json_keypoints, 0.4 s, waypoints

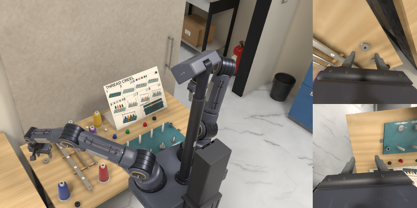R 351 -422 222, 0 0 -100, 0 100 0, 60. L 584 485 52, 18 -18 -97, 70 71 0, 59. Base. Camera -654 777 1436, 58 -51 -64, -62 -78 7
{"right": {"points": [351.6, -421.7, 342.0, 351.1, -461.8, 222.0, 351.0, -381.4, 222.0]}, "left": {"points": [563.0, 506.5, 168.3, 612.2, 513.5, 52.1, 556.2, 457.1, 52.1]}, "base": [0.0, 0.0, 0.000]}

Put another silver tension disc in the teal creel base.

{"right": {"points": [351.7, -421.6, 342.0, 351.2, -461.6, 222.0, 351.1, -381.3, 222.1]}, "left": {"points": [562.4, 505.3, 131.1, 611.7, 512.4, 14.9, 555.7, 456.1, 14.9]}, "base": [0.0, -0.1, 0.000]}
